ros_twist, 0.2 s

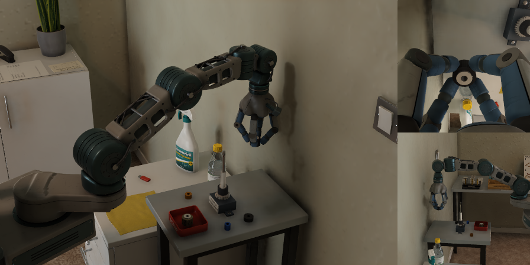R 696 -186 183, 0 0 -100, -49 87 0, 27, tips 0 -22 157, 23 0 157, 0 24 156, -22 0 156. Base. Camera -509 -1151 1028, 62 63 -47, 71 -70 1

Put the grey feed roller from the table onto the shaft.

twist: {linear: {x: -0.103, y: 0.002, z: 0.178}, angular: {x: 0.00, y: -0.02, z: 0.16}}
gripper: {position: 0.012}
thumb: {thumb_x: 0.000, thumb_y: 0.000, thumb_z: 0.000}
index: {index_x: 0.000, index_y: 0.000, index_z: 0.000}
middle: {middle_x: 0.000, middle_y: 0.000, middle_z: 0.000}
ring: {ring_x: 0.000, ring_y: 0.000, ring_z: 0.000}
cmd_vel: {linear: {x: 0.000, y: 0.000}, angular: {z: 0.00}}
